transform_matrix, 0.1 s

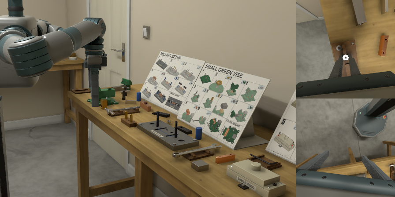R 375 -369 189, 0 0 -100, 0 100 0, 128. L 381 528 27, 0 0 -100, 31 -95 0, 21. Base. Camera 343 -1667 535, 17 95 -26, 98 -17 2
right matrix: -1.000 0.000 -0.002 0.375 0.000 1.000 -0.001 -0.369 0.002 -0.001 -1.000 0.189; gripper: 0.128
left matrix: 0.949 0.314 0.000 0.381 0.314 -0.949 0.000 0.528 0.000 0.000 -1.000 0.027; gripper: 0.021
base: 0.000 0.000 0.000

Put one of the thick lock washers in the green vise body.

right matrix: -1.000 0.000 -0.003 0.375 0.000 1.000 0.000 -0.369 0.003 0.000 -1.000 0.189
left matrix: 0.949 0.315 0.005 0.380 0.315 -0.949 -0.003 0.528 0.004 0.004 -1.000 0.027; gripper: 0.016
